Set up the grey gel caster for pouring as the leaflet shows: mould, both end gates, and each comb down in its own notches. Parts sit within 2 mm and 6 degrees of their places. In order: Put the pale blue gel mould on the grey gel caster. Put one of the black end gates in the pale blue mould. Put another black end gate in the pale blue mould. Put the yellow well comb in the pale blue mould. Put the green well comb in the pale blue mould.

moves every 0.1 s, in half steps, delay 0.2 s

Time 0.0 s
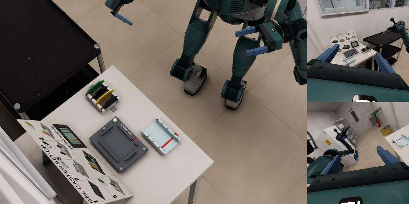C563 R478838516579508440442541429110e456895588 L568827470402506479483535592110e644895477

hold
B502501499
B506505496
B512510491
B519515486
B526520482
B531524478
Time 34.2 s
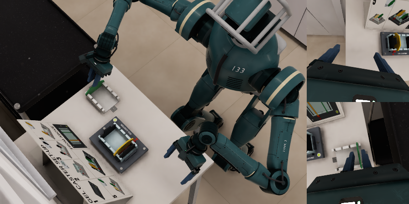C563 R424895469462585465432500574022e467857560 L507878371449581471450500587104e592872356

R502528500
R500524500
R500518500502500500478
R500510500
R500504500500500500500
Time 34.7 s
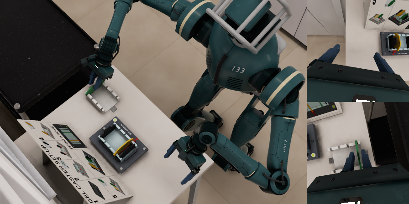C563 R424901469461585465433500574022e468858560 L507878371449581471450500587104e592872356

hold
hold
hold
R500486500
R500468500
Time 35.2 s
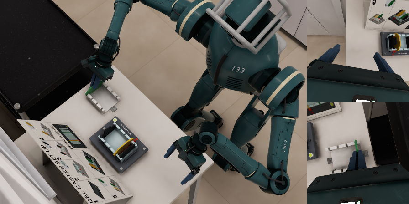C563 R424903469461585466433499574004e468859560 L507878371449581471450500587104e592872356

R501444496
R504428489
R513424467
R521438442e463518437
R527462420
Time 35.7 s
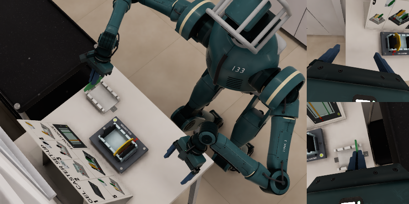C563 R425890468461585466433499574004e467858559 L507878371449581471450500587104e592872356

R533484409
R535498405
R535500405500500500500
R537502405
R537502405
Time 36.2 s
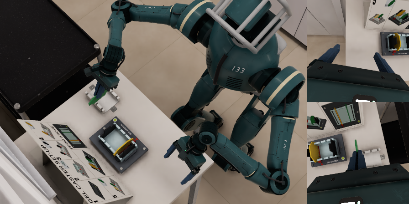C563 R433883445461585466433499574004e457865536 L507878371449581471450500587104e592872357

R534500403500498498500
R535502405
R532512415
R527522431
R517526457
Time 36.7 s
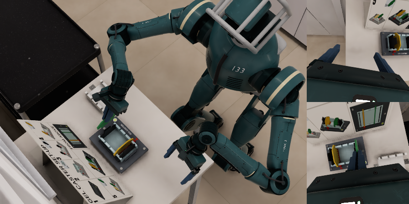C563 R443884420462586466433500574004e454868509 L507878371449581471450500587104e592872357

R509528480
R501518496
hold
hold
hold
